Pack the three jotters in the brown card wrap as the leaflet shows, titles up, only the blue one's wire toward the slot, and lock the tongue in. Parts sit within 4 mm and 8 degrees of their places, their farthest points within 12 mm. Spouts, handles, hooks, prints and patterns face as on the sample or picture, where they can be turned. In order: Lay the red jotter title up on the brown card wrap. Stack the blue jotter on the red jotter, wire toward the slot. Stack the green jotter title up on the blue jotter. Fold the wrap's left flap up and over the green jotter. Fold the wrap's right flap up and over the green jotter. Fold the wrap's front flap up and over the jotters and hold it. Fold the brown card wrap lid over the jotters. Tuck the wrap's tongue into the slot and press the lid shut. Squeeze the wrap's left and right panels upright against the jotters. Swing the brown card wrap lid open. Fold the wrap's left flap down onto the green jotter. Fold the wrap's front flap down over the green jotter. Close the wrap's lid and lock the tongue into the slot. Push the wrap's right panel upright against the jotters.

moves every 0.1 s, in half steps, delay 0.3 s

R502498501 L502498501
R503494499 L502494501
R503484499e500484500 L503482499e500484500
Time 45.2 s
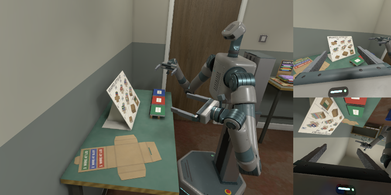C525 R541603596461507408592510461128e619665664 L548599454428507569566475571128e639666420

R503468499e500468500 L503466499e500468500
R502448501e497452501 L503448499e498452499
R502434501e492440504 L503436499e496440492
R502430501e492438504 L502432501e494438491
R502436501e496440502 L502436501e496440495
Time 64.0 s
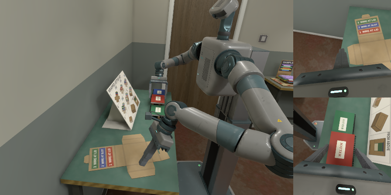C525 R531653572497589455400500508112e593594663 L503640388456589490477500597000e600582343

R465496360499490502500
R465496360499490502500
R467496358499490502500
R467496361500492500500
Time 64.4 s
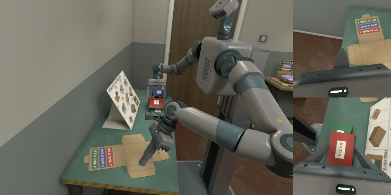C525 R525653552499589455400500503112e576616647 L503641388456589490477500597000e600582343

R467498361500492500500
R467498361500492500500
R467498361499492502500
R467496361499492502500
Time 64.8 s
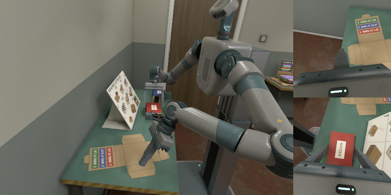C525 R520652530501589455400500498112e559630625 L503641388456589490477500597000e601582343

R467496361499490502500
R467496361499490502500
R467498361500490500500
R466498362500492500500
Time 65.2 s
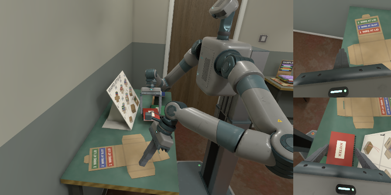C525 R515652507503589455400500493112e545635603 L503641387456589490477500597000e601582343

R466498362499492502500
R466498362499492502500e447480379
R467500361497492501500
R466504362497492501500
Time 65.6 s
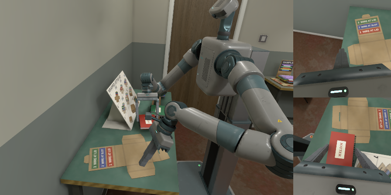C525 R509653484506589456401501488112e535635581 L503641387456589490477500597000e601582343

R466512362497492501500
R466520365499492502500
R468528366499492502500
R467532371499494502500
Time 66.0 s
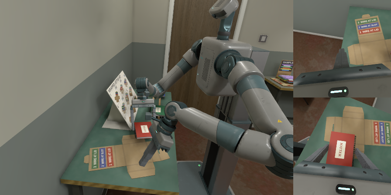C525 R504654462509589456402501483112e529631562 L503641387456589490477500597000e601582343

R473530391499494502500
R477524416
R486514449
hold
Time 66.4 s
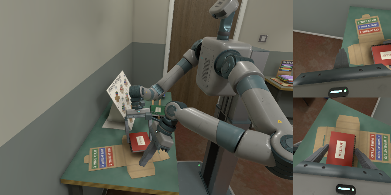C525 R499659440511589456402501478112e526626543 L503641387456589490477500597000e601582343

hold
hold
hold
hold
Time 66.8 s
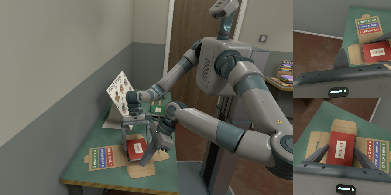C525 R497661434510589456403500478112e526624538 L503641388456589490477500597000e600582343

hold
hold
hold
R502498504
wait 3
R502508504500498500500
R502518504
R502526504501496498500
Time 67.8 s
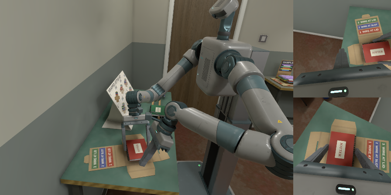C525 R497661434511589456403500478112e526624538 L503641388456589490477500597000e601582343

R502524504
R502516504
hold
hold
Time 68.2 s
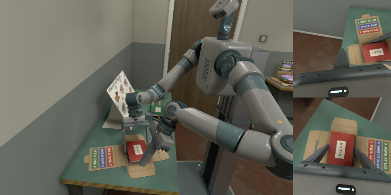C525 R497664434512589457403501476112e526624538 L503641388456589490477500597000e601582343

hold
R501498503500500500516
hold
hold
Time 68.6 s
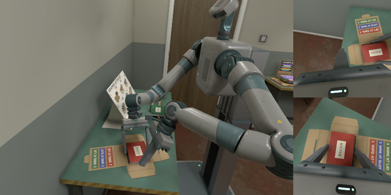C525 R497665434512589457403501476112e527625538 L503641388456589490477500597000e601582343

R502498501
R502494501
R502474501
R503450507501498503500
R509432533503488507500
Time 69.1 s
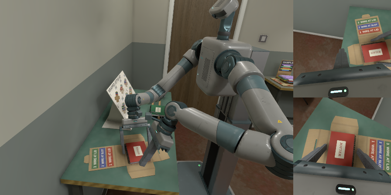C525 R497666434512589457403501476128e527625538 L503641388456589490477500597000e601582343

R516428569506476512500
R524444606509462518500
R530462632511450522500
R533478649513444523500
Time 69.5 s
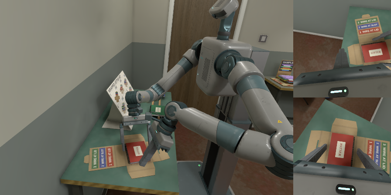C525 R498658436512590458404500473128e524623541 L503641387456589490477500597000e601582343

R536486653516440523500e465476622
R534488655516440523500e460460628
R534488655515438520500e454440634
R535490658516438519500e458430636
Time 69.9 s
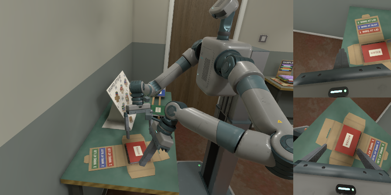C525 R501652457510593466414490449128e519621557 L503641388456589490477500597000e601582343

R535490658517436514500e469434629
R537490659517436514500e476428627
R536490656516436511500e483424624
R536492656518436510500e492426621
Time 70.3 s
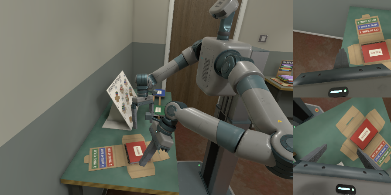C525 R506650481507597476438486423128e512612579 L503641388456589490477500597000e601582343

R535492658519436508500
R535494658518436505500
R535494658519436504500
R535496658518436502500
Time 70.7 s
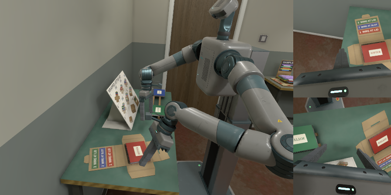C525 R511649505506599487469490406128e510601599 L503641388456589490477500597000e601581343

R536496656519436501500
R534496655518436498500
R534496655519436496500
R534498655518436495500
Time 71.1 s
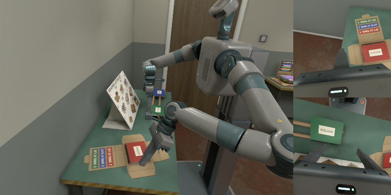C525 R516648530505600499504499400128e515593617 L503641388456589490477500597000e601581343

R534500655517438492500e567446604
R534500655518438491500
R534500655520438489500
R534500655519438486500
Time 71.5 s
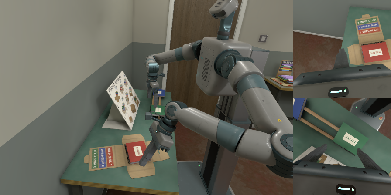C525 R521648554504599511539508408128e525586634 L503641388456589490477500597000e601581343

R534502655517438485500
R534502655517438482500
R536504653518440481500
R536504653519440479500
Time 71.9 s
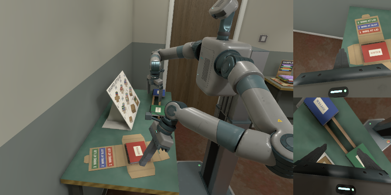C525 R526649579504597522568513428128e538577650 L503641388456589490477500597000e601581343

R534504652519440479500e605444560
R533504649518442478500
R531504642518444478500
R527502620515454481500
